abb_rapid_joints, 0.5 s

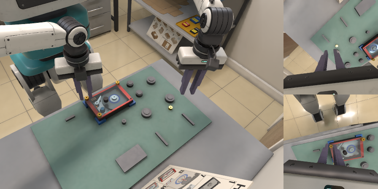R joints 102 21 -107 117 -86 73 119, 339 -44 65, 0 0 -100, 41 91 0, 19. L joints 98 31 -98 69 98 -89 1, 574 217 127, 0 0 -100, -59 -81 0, 24. Torso joints 349. Base. Camera 767 -222 634, -42 46 -78, 66 75 9
T_ROB_R: MoveAbsJ [101.7,20.9,-107.2,117.4,-85.9,73.4,118.6], vmax, fine, tool0;
T_ROB_R: g_MoveTo 19.1;
T_ROB_L: MoveAbsJ [98.0,31.0,-97.9,69.0,97.9,-88.9,1.4], vmax, fine, tool0;
T_ROB_L: g_MoveTo 23.8;
Set_torso [348.6];
Set_base [0.0,0.0,0.0];

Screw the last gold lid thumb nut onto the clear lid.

T_ROB_R: MoveAbsJ [110.1,34.3,-103.7,129.9,-78.3,77.8,116.5], vmax, fine, tool0;
T_ROB_R: g_MoveTo 30.1;
T_ROB_L: MoveAbsJ [93.3,31.4,-99.7,76.2,94.7,-82.9,24.3], vmax, fine, tool0;
Set_base [-0.2,0.0,0.0];
